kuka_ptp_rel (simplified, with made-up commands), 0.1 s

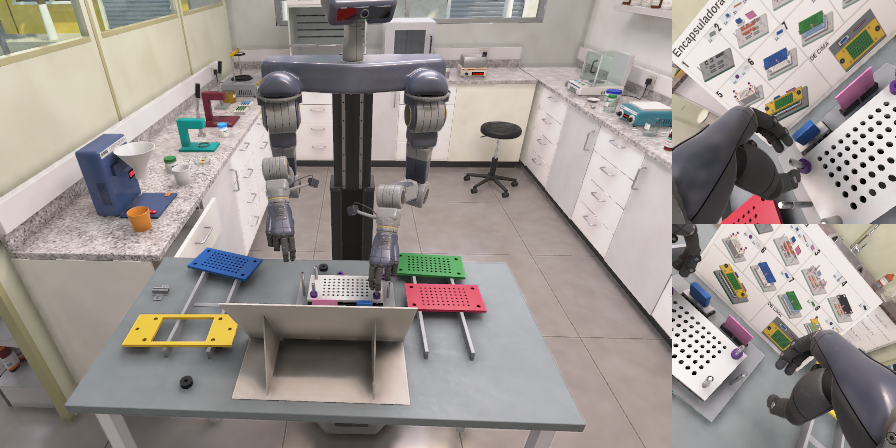R joints -11 -17 11 138 8 -84 -6, 330 -180 174, 0 0 -100, 98 17 0, 34, tips 15 22 124, 24 71 125, 6 72 125, -10 40 66, -21 39 59. L joints 9 -10 -34 118 -14 -72 13, 379 68 112, 2 -1 -100, -98 18 -2, 30, tips 15 -24 124, 24 -70 126, 7 -69 125, -10 -40 66, -22 -39 59. Torso joints 730. Base. Camera 1283 -4 854, -85 -4 -52, -3 100 -2

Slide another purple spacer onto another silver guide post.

R: PTP_REL {A1 0.20, A2 0.52, A3 -0.09, A4 0.36, A5 -0.03, A6 -0.88, A7 -0.06}
R: GRIP(33.8)
L: PTP_REL {A1 0.19, A2 0.34, A3 -0.42, A4 0.21, A5 -0.02, A6 -0.57, A7 0.16}
L: GRIP(30.4)
SET_torso({t1 -1.6})
